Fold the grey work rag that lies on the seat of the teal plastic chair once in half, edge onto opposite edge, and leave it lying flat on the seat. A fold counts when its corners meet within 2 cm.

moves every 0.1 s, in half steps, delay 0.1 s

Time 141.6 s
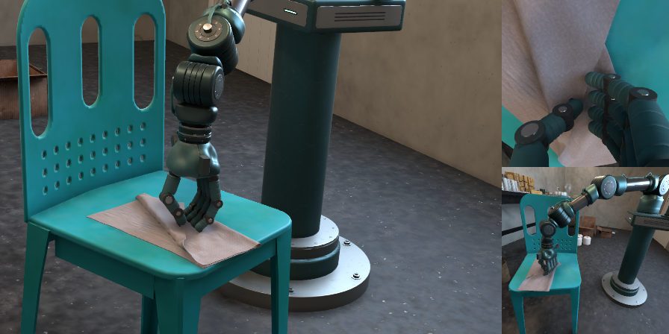C520 R483655606498600496592503539005t500488644i535508645m512510646r488510647l465511647

R536504564i500504501
R541504573i500504501
R543504576i500504501r500501499
R546504576t500499501
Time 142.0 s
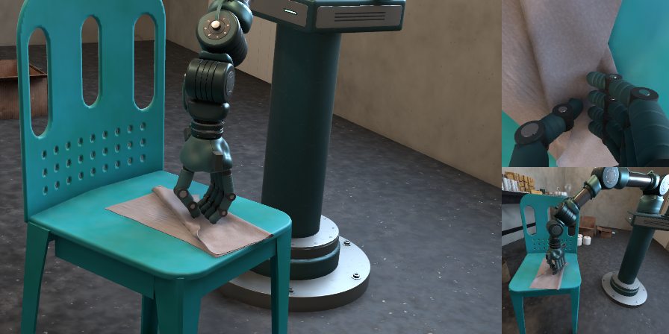C520 R491655619500600499592501539005t500488644i535510646m512510646r488510647l465511647

R541504570r500501500
R536504564
R527504550t500499501
R522504536
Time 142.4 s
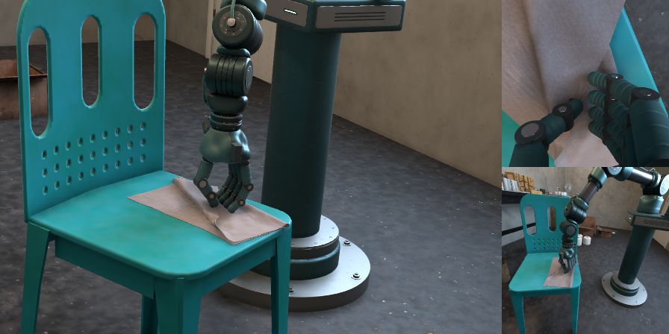C520 R498655632500600499592501539005t500488644i535511646m512510646r488511647l465511647

R512502521i500502502
R505498509
R501480502t500499500
R501464502500504500500t500497500i500503500m500502500r500501500l500501500
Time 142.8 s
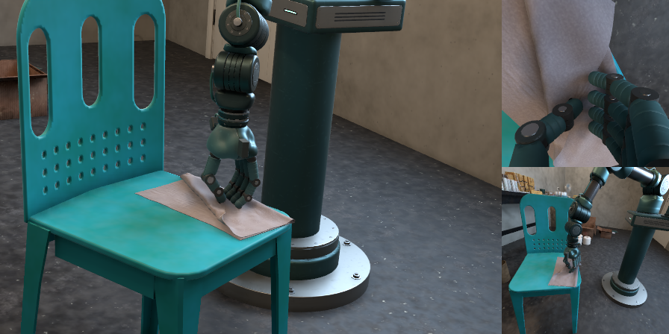C520 R500654636500600500592500539006t500487645i535512648m512510646r488511647l465511647

R499464508497520500500t500495500i500504499m500505500r500505500l500505500
R498476517494540499500t500492500i500507499m500508500r500508500l500508500
R496480524488560502500t500490500i500509499m500511500r500510500l500511500
R497480528483572501500t500488499i500511499m500512500r500511500l500512500
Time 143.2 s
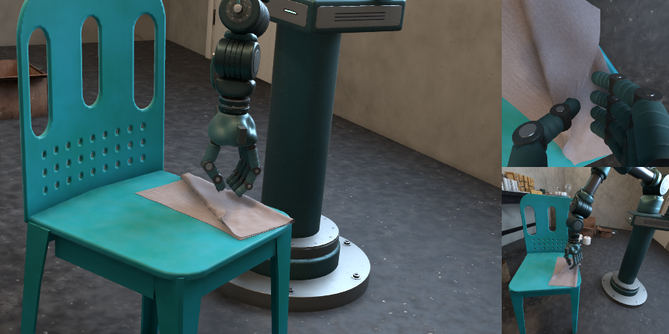C520 R500648639499600495599502514019t500481645i535518647m512518646r488518647l465518647

R495480529479576499500t500487500i500511500m500512500r500512500l500512500
R495484529476576496500t500486500i500512500m500512500r500512500l500512500
R497486531475576495500t500487500i500511500m500511500r500511500l500511500
R497490531472576491500
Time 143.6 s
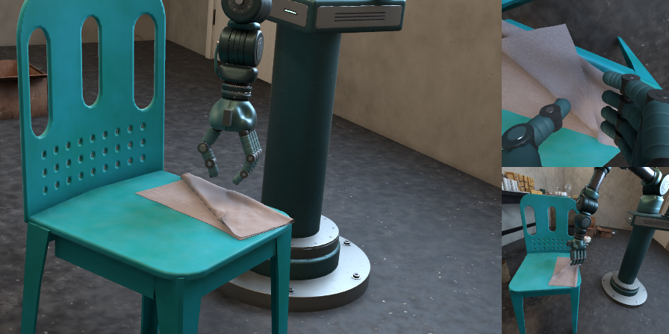C520 R499644645494598480592497460046t500468645i535532647m512532646r488532647l465532647

R497494531470574488500
R497498531469574487500
R498502532466572484500
R498508532464570481500
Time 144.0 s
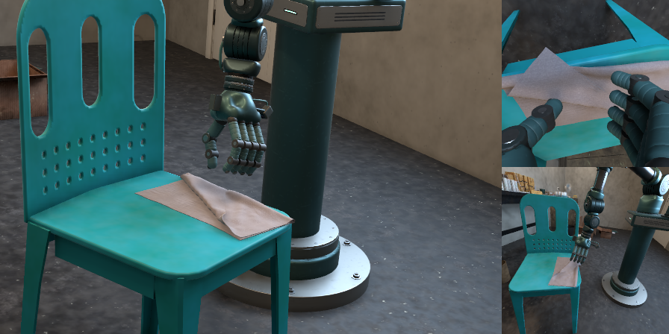C520 R498643650489593465563480425055t500463644i535536646m512536646r488535647l465536647

R497512531461568477500
R497514531460568476500
R497518531457566473500
R497518528456562471500
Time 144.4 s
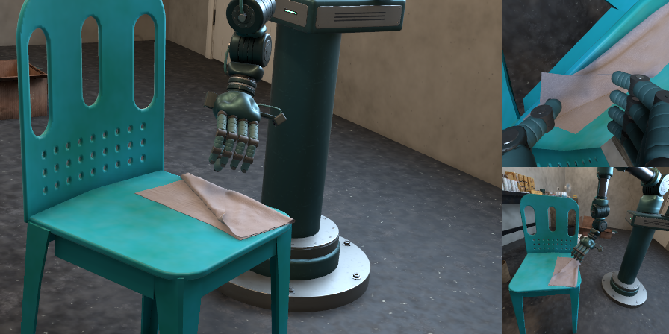C520 R497645656482583448516450415055t500462644i535536646m512536646r488535647l465536647

R497518525459552471500
R499514521466540476500
R499510511479524486500
R500504503
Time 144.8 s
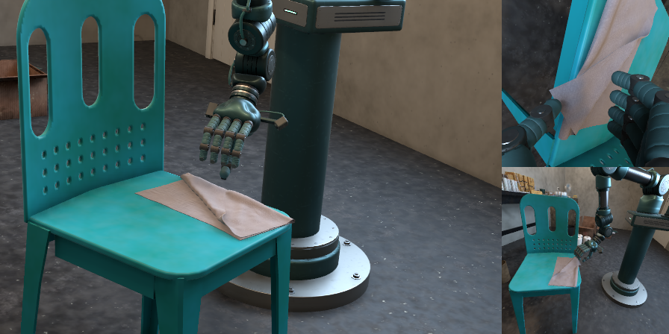C520 R497649661476571434476430433055t500462644i535536646m512536646r488535647l465536647

hold
hold
R505520503
R509540505
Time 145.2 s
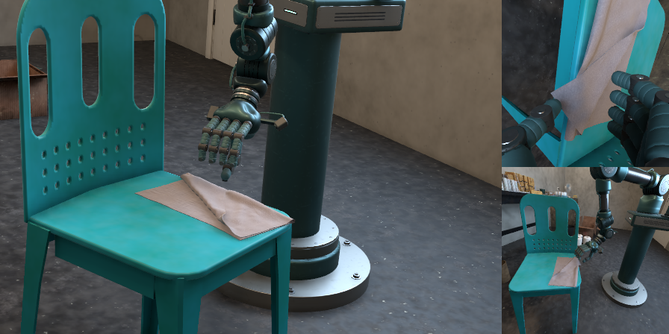C520 R497650661476571434476429434055t500462644i535536646m512536646r488535647l465536647

R507548502500498500500
R501542494
R491530482500500500500
R484516474t500502500i500498500m500499500r500498500l500498500
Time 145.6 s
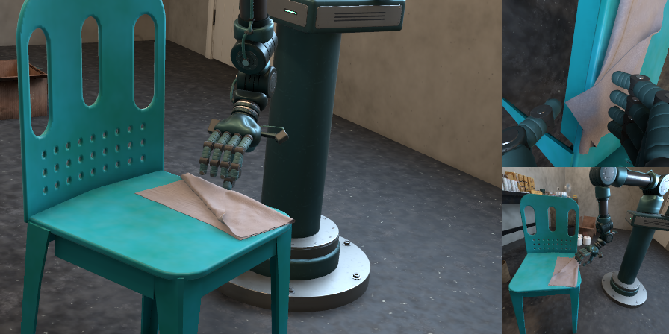C520 R498658661476571433476429433055t500462644i535536646m512536646r488535647l465536647

R483504475500502500500t500503500i500499500r500499500l500499500
R484496480t500506499i500498500m500498500r500498500l500498500
R490492488t500503500i500498500m500497500r500497500l500497500
R495490494t500504500i500495500m500495500r500495500l500495500
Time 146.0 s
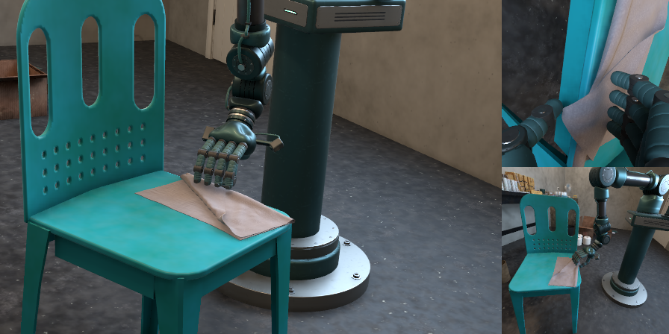C520 R494659656476571434475429434050t500466644i535534646m512534646r488534647l465534647

R500490500t500504500i500495500m500495500r500495500l500495500
R501490502t500505500i500495500m500495500r500495500l500495500
R500490503t500505500i500495500m500495500r500495500l500495500
R501492504t500501500i500499500m500499500r500499500l500499500
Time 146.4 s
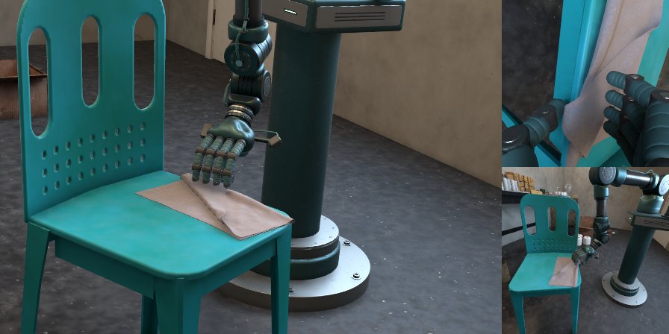C520 R494657656476571433475429434042t500469644i535529647m512529646r488529647l465529647

R501492504t500505499i500498500m500498500r500498500l500498500
R503494503t500502500i500497500m500498500r500497500l500497500
R503494503t500505500i500495500m500495500r500495500l500495500
R501494504i500495500r500495500l500495500
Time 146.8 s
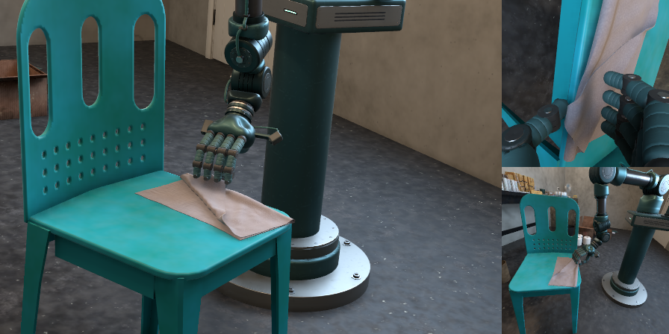C520 R494655657476571433475429434036t500472644i535526647m512527646r488525647l465526647

R501494504t500504500i500495500m500495500r500495500l500495500
R501496504t500504500i500495500m500495500r500495500l500495500
R503496503t500504500i500495500m500495500r500495500l500495500
R501494504t500505500i500495500m500495500r500495500l500495500
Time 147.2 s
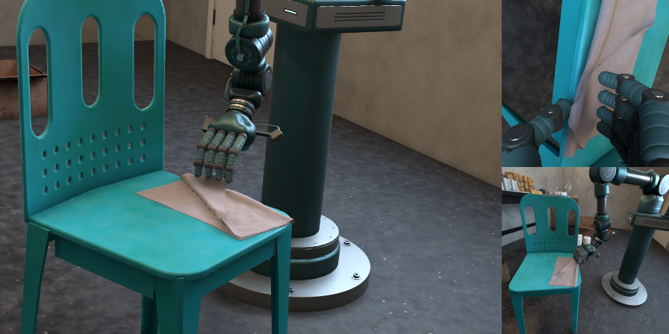C520 R495654658476571433475429434026t500476644i535520647m512521646r488520647l465520647

Ri500495500m500495500r500495500l500495500
R500498503500502500500t500504500i500495500m500495500r500495500l500495500
Rt500504500i500495500m500495500r500495500l500495500
R501498502t500504500i500495500m500495500r500495500l500495500
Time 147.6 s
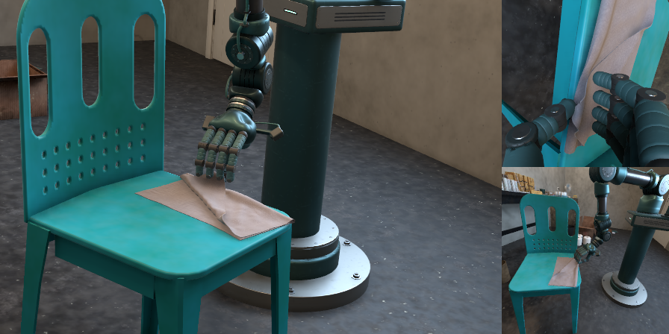C520 R495654658475571434475429434016t500480644i535515647m512515646r488514647l465514647

Rt500504500i500496500m500496500r500497500
Rt500504500m500497500
Rt500504500
Rt500504500i500496500m500496500r500496500l500496500
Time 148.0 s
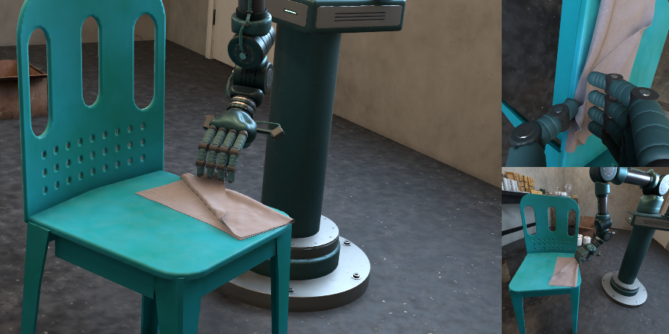C520 R495653658475571434475429434007t500485644i535510647m512510647r488510647l465510647

Rt500504500i500495500m500495500r500495500l500495500
Rt500504500i500495500m500495500r500494500l500495500
Rt500504501i500495500m500495500r500494500l500495500
Rt500504501i500495500m500495500r500494500l500495500
Rt500504500i500495500m500495500l500495500
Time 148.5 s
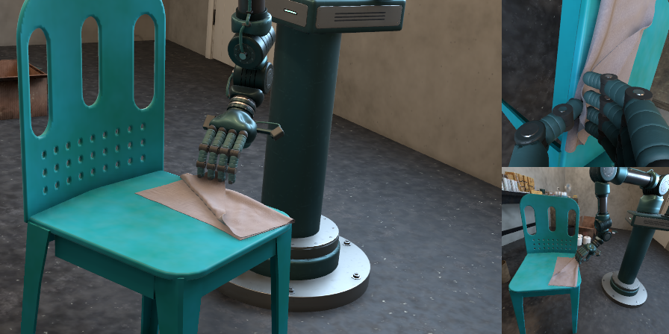C520 R495653658475571434475429434000t500488644i535505647m512505647r488504647l465504647

Rt500506500
Rt500507499
Rt500504498r500497498
Rt500507497i500497499m500494498r500495498l500498499
Rt500510495i500496498m500493497r500494497l500497498
Rt500511495m500493497r500493497l500496498
R499500498
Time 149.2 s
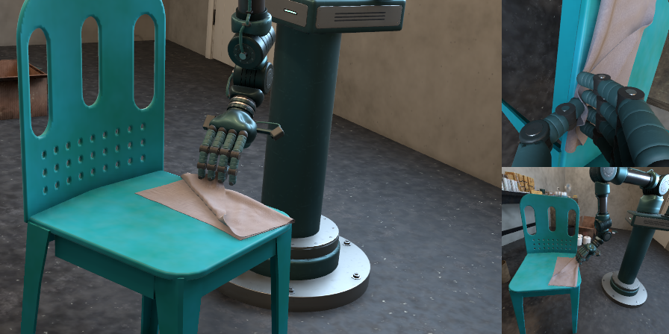C520 R495653658475571434475429434000t500490645i535497645m512504648r488503648l465497645

R499498498l500499500
R499496498
R499496498
R497496497
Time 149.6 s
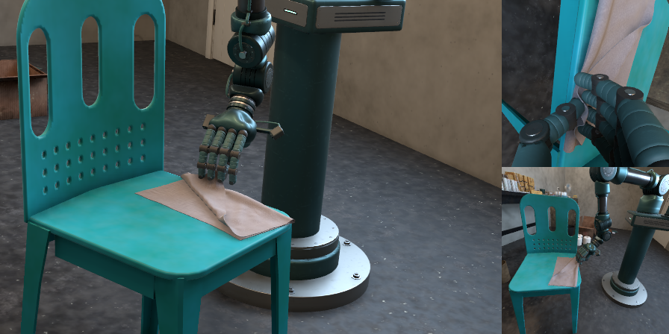C520 R495653658475571434475429434000t500490645i535497645m512504648r488503648l465497645

hold
hold
hold
R497490497505504493500
R492480491508508488500
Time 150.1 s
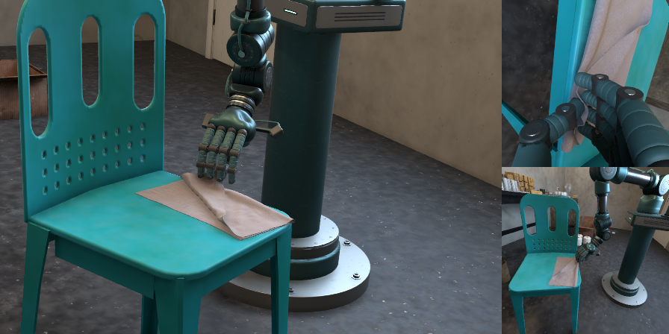C520 R494652658476572435473430433000t500490645i535497645m512504648r488503648l465497645

R490470485513512484500
R489470483516516482500
R488468482518518481500
R488470482518518481500
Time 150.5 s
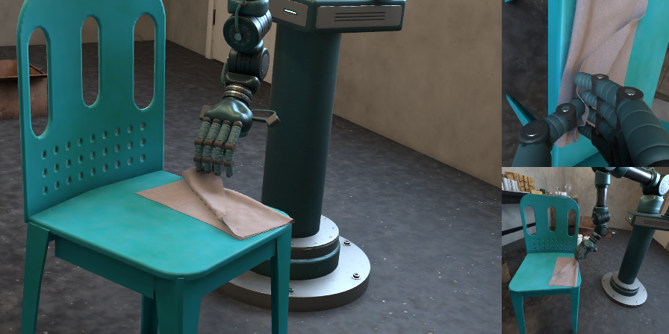C520 R492646655479581445458442430000t500490645i535497645m512504648r488503648l465497645

R488472482518518481500
R486474483519518482500
R483474483519518482500
R483476483519520482500
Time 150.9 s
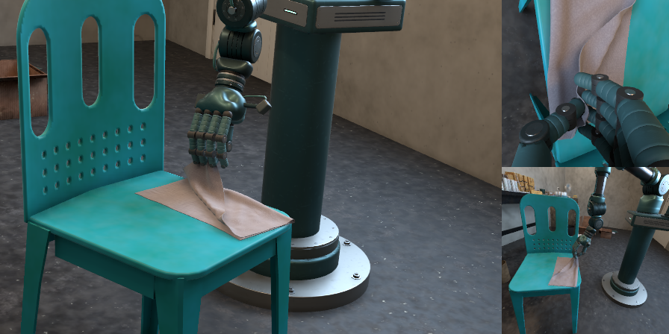C520 R489640651484590459442458430000t500490645i535497645m512504648r488503648l465497645

R483480485520520484500
R483480485519520485500
R481482487519520485500
R479484486520520486500
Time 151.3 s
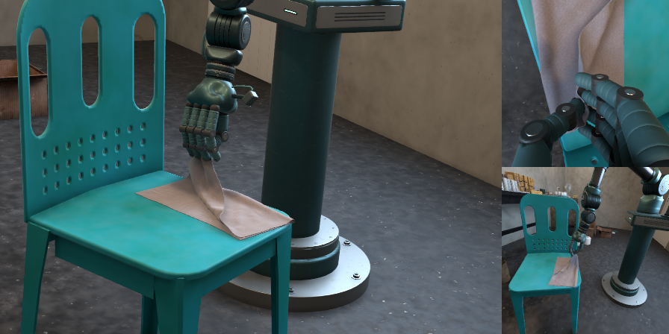C520 R486637649489595472430472435000t500491645i535497645m512504648r488503648l465497645

R479488486520520486500
R480490488521522488500
R480492488521522488500
R480494488520520489500
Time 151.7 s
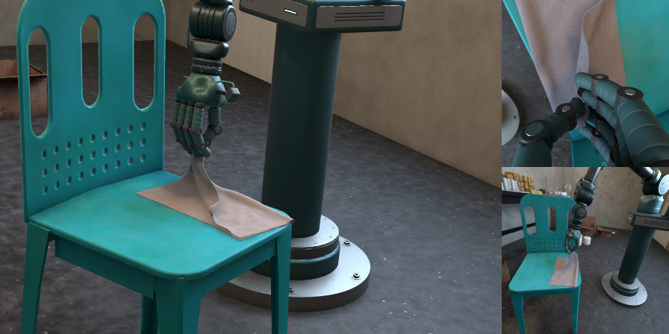C520 R482634646496599489417490445000t500491645i535497645m512504648r488503648l465497645

R481496489517518492500
R484498493515514493500
R491500495509508495500
hold
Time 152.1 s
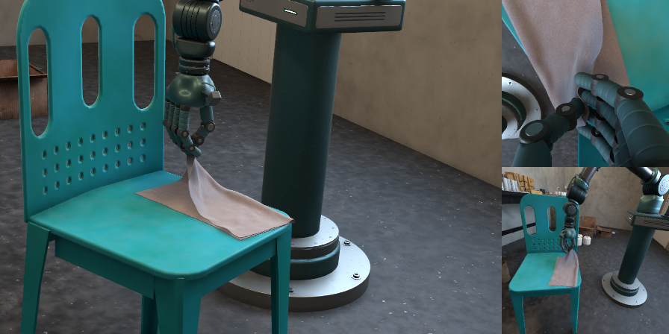C520 R478634645500600500412500453000t500491645i535497645m512504648r488503648l465497645

R500500500
hold
hold
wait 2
R486504496500510500500
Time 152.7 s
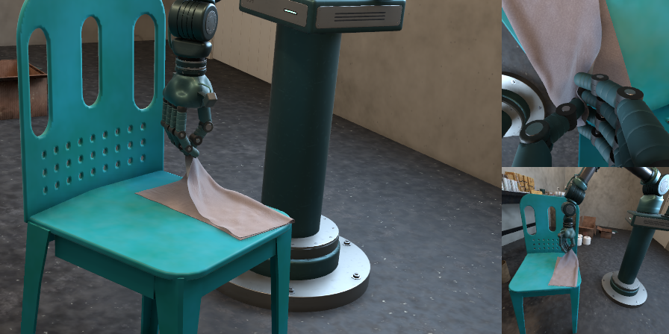C520 R478634644500600500412500453000t500491645i535497645m512504648r488503648l465497645

R472508491500518500500
R460518489500524500500
R456526487500526500500
R452538488500528500500
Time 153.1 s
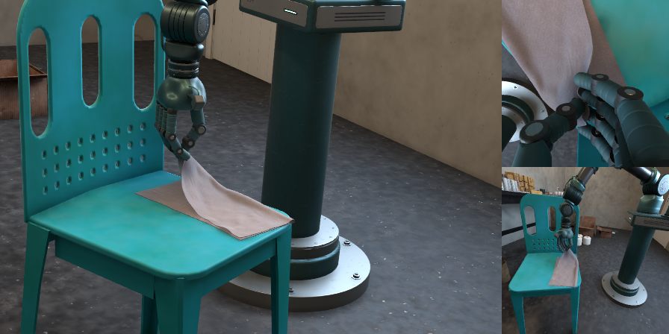C520 R472636643500600500406500465000t500491645i535497645m512504648r488503648l465497645

R456544487498526501500
R463548489498524501500
R471548493500522500500
R478540495500518500500
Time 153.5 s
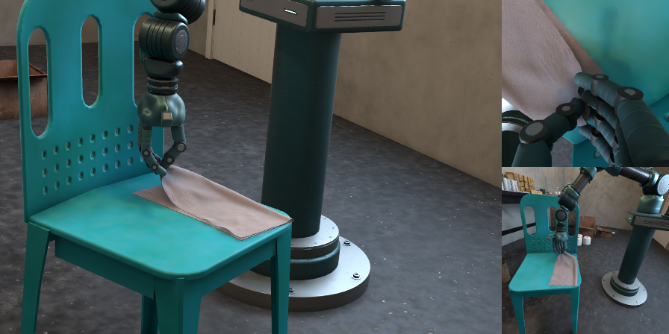C520 R463647640500600500401500485000t500491645i535497645m512504648r488503648l465497645

R486530496500512500500
R493514498
hold
R500500500
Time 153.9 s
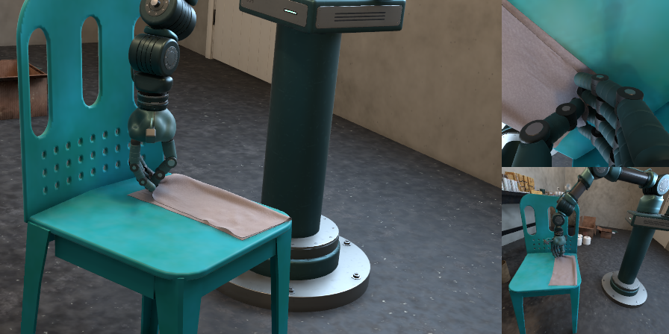C520 R461651639501600500400501490000t500491645i535497645m512504648r488503648l465497645

hold
hold
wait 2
R504484499
R512466498500498500500
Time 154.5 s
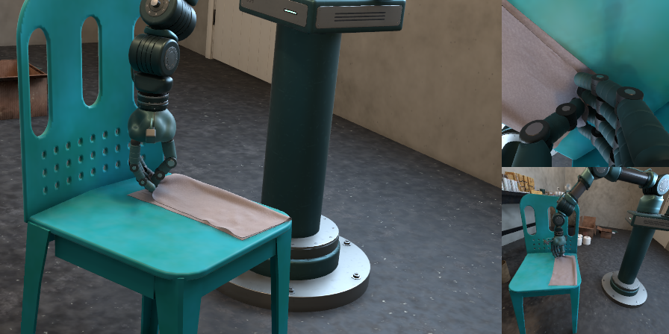C520 R462648639500600500401500490000t500491645i535497645m512504648r488503648l465497645

R526448500500496500500
R538440505500494500500
R542436504500494500500
R541444503500496500500
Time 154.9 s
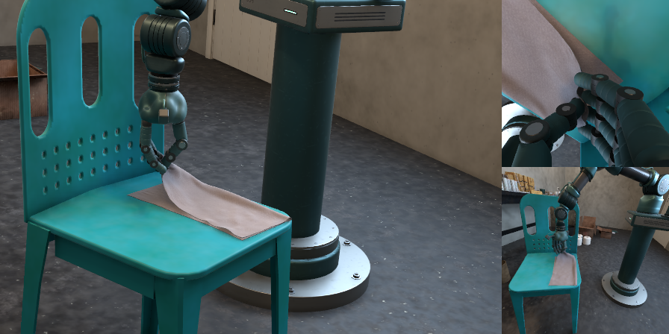C520 R468638640500600500401500486000t500491645i535497645m512504648r488503648l465497645

R532460502500496500500
R523474500
R510488500502498499500
hold
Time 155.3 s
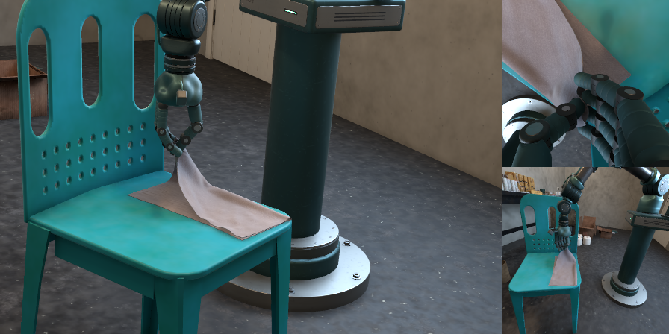C520 R473631640500600500401500484000t500491645i535497645m512504648r488503648l465497645

hold
hold
R497490500
R492482499
R483488495
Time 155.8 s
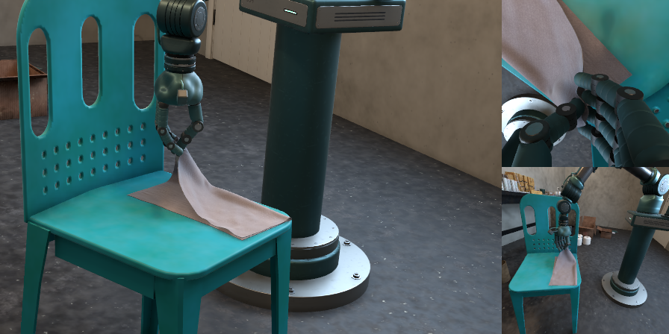C520 R473630640500600500401500484000t500491645i535497645m512504648r488503648l465497645

R478506492
R473522489
R469530484
R463544486
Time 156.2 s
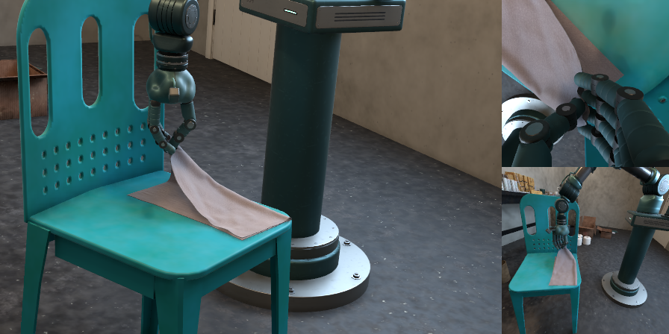C520 R467633638501600500401501484000t500491645i535497645m512504648r488503648l465497645

R460554489
R464562493
R472562494
R480554498
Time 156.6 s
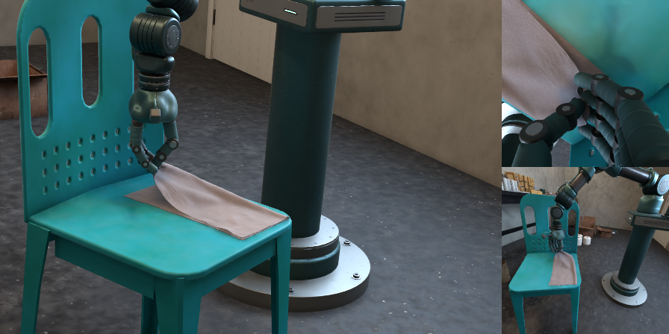C520 R460643636501600500401501484000t500491645i535497645m512504648r488503648l465497645

R487540500
R494522499
hold
R500500500
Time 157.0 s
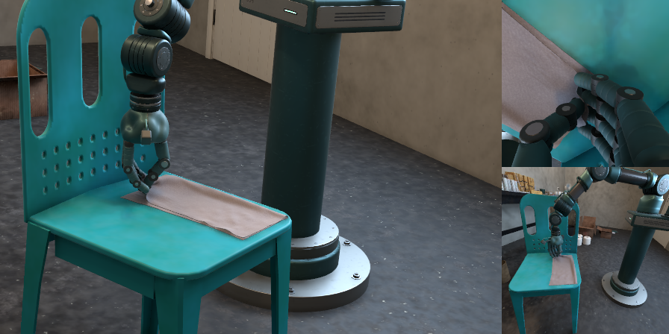C520 R458651636501600500401501484000t500491645i535497645m512504648r488503648l465497645

hold
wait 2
R500502500t500509496i500501500m500494497r500495498l500501500
R500506500t500507497i500504501m500497498r500498498l500503500
R499508498t500500499i500510502m500503499r500504499l500509501
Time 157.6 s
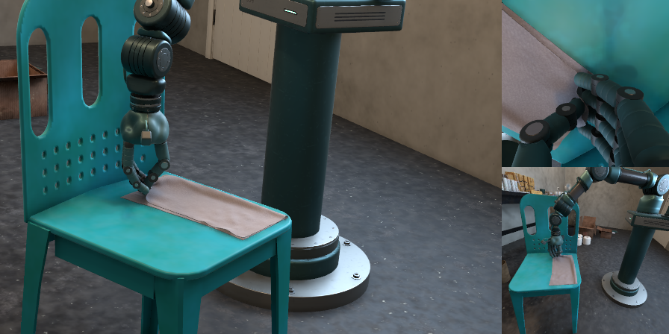C520 R458651636500600500401500484000t500491645i535498645m512504648r488503648l465498645

R499508498t500502499i500507501m500501498r500502499l500507501
R496506498t500498500i500508501m500504499r500505499l500508501
R493506495t500499500i500503501m500502499r500502500l500504501
R489504493t500495500i500505500m500505499r500506499l500506500
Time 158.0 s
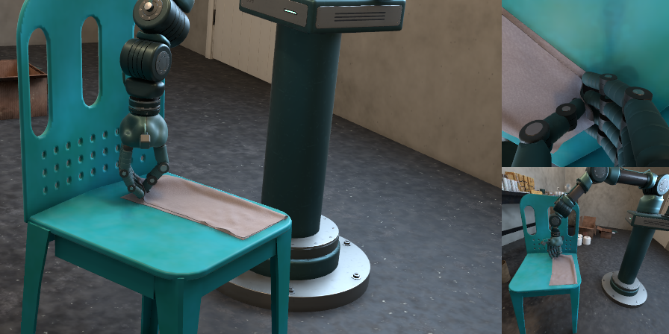C520 R457653635500600500401500484000t500491644i535507647m512507647r488507647l465506646

R488502492t500498500i500502500m500501500r500502500l500502500
R484500490t500496500i500505500m500504500r500504500l500505500
R484498490t500498500i500502500m500501500r500501500l500502500
R485492491t500495500i500505500m500505500r500504500l500505500
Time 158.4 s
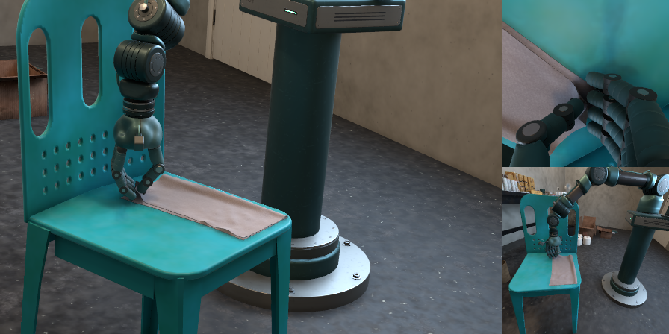C520 R454653633500600500401500484005t500488644i535510647m512511646r488511646l465511646

R488484492t500498500i500502500m500501500r500501500l500501500
R492470493t500495500i500505500m500504500r500504500l500504500
R500456497t500498500i500502500m500501500r500501500l500501500
R517442502t500495500i500504500m500505500r500505500l500505500
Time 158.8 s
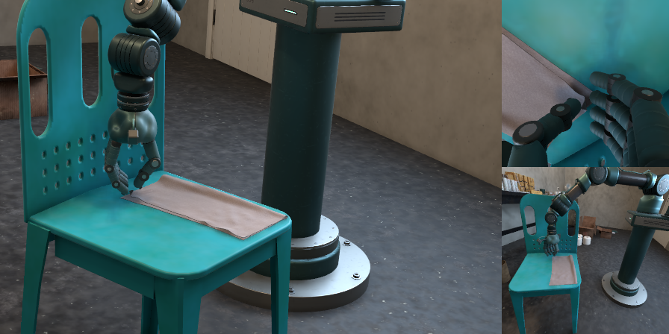C520 R453647632500600500401500484012t500484645i535514647m512514646r488514646l465514646

R538432505t500498500i500501500m500502500r500502500l500502500
R560430511t500495500i500504500m500505500r500504500l500505500
R575434514t500498500i500501500m500501500r500501500l500501500
R582442516t500495500i500504500m500504500r500504500l500504500
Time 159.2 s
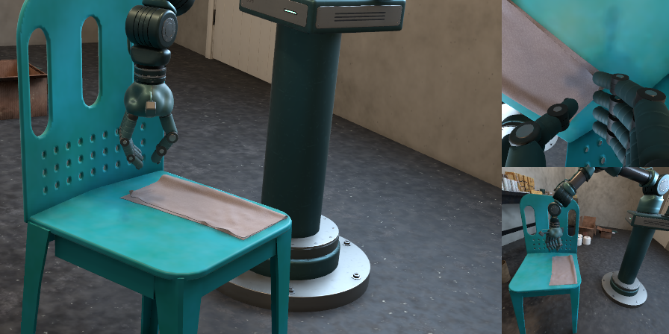C520 R464633634500600499401500484019t500481645i535517647m512517646r488517646l465517646

R582454516t500498500i500502500m500501500r500502500l500501500
R568468514t500495500i500505500m500504500r500505500l500504500
R552480510t500493500i500507500m500507500r500507500l500507500
R529492505t500490500i500510500m500510500r500510500l500510500
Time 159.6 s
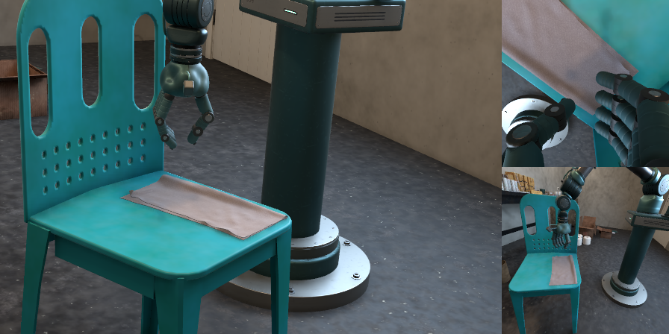C520 R479625637500600500401500484029t500476645i535523647m512523646r488523646l465523646

Rt500488500i500511500m500511500r500511500l500511500
Rt500487500i500512500m500512500r500511500l500512500
Rr500508500
hold
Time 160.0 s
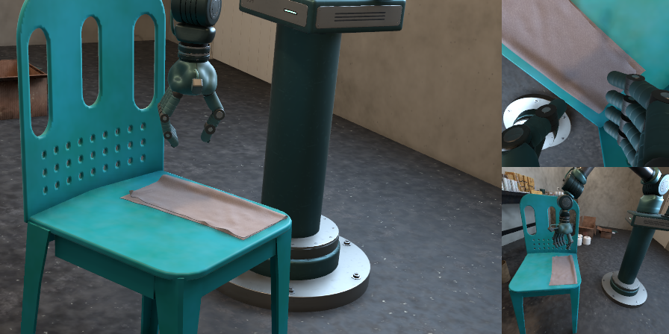C520 R480625637500600500401500484051t500465645i535534647m512534646r488534646l465534646

R500500500
hold
R494506499501494504500t500505500i500496500m500497500r500496500l500496500
R484516500500486510500t500509500i500492500m500493500r500493500l500493500
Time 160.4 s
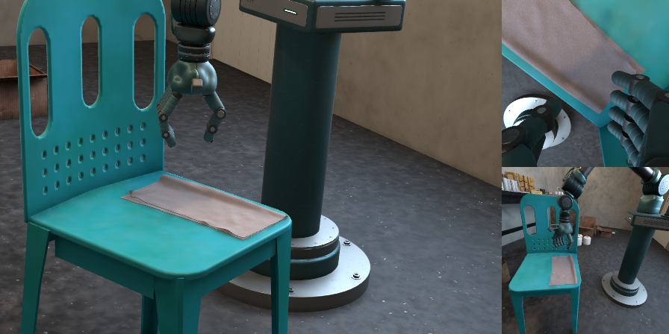C520 R479626637499600500401499483055t500463645i535536647m512536646r488535646l465535646

R474526500498480517500t500512500i500489500m500490500r500490500l500490500
R467534501498474523500t500513500i500489500m500488500r500489500l500489500
R464540501499470524500t500512499i500488500m500488500r500488500l500488500
R462542500500468526500t500506499i500495500m500490500r500495500l500494500
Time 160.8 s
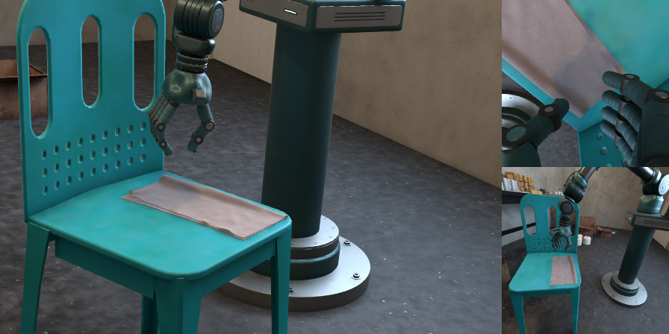C520 R472633637484599497408484463028t500476645i535521647m512522646r488521647l465522647

R459540500499468527500t500506500i500495500m500496500r500495500l500495500
R462540500499468527500t500502500i500499500m500501500r500499500l500499500
R462540500499468527500t500509497i500496499m500499499r500497499l500497499
R463542502500468526500t500502500i500498500m500498500r500498500l500498500
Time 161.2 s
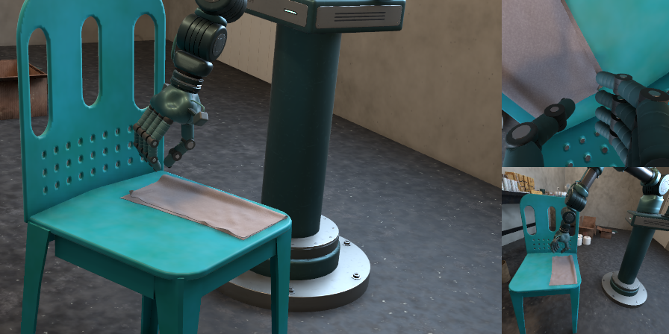C520 R464641637469595492422469446022t500479644i535519647m512520646r488519646l465519646

R464538501499472524500t500505499i500498500m500498500r500498500l500498500
R470532501498476520500t500499501m500500501r500500501l500500501
R476530502499484514500t500501500
R482532499499492508500t500498501m500499500r500499500l500499500
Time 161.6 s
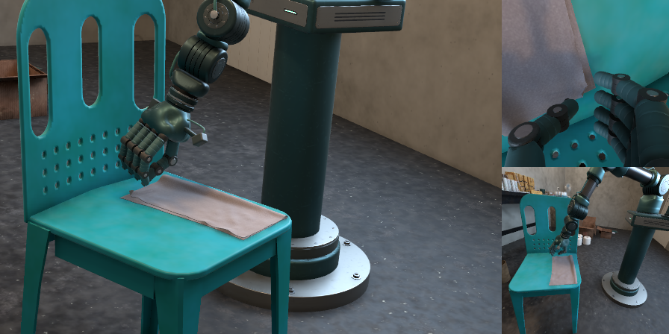C520 R457649637458589485438459433019t500482644i535517647m512519647r488518647l465518647

R486532496500498503500
R489524496
R489514496
R489508496
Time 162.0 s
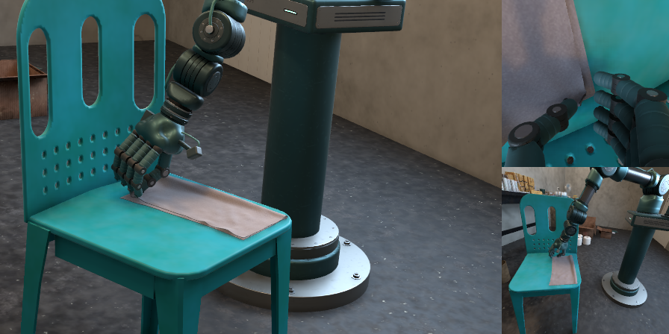C520 R454653636457589485438459433019t500481644i535517647m512517646r488517647l465517647

R492502496
R492498496
R492494496
R490494498
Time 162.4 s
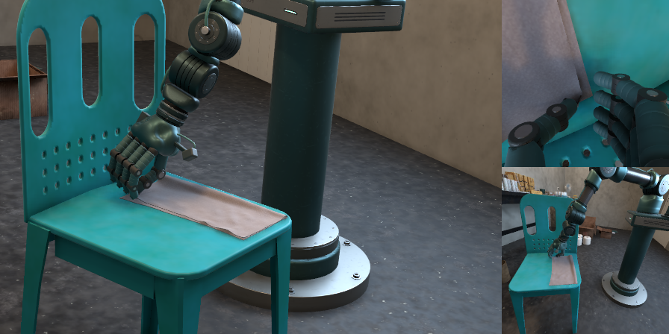C520 R453653635457589484438459433019t500481644i535517647m512517646r488517647l465517647

R490494498
R492496499
R490498498
R489500496
